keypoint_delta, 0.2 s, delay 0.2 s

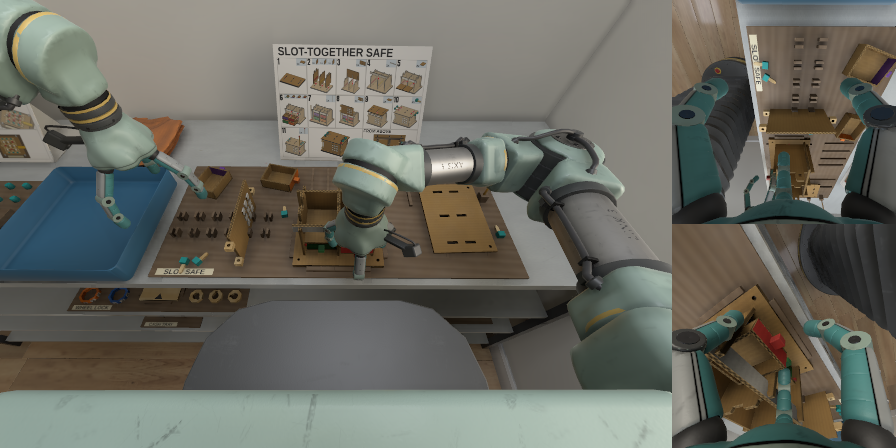R 44 472 257, 1 100 6, -88 3 -47, 83, tips 0 -58 147, 30 17 147, -49 29 147. L -323 363 327, 0 100 0, -50 0 87, 134, tips 0 75 147, 65 -37 146, -65 -37 146. Base. Head 0 54. Camera 561, 0 82 58, 100 0 0

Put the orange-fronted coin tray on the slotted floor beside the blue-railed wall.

R500500481501500504498500491t500507500i514508500m505497500 L500500500498500504502500496t500500500i500500500m500500500 B500500500
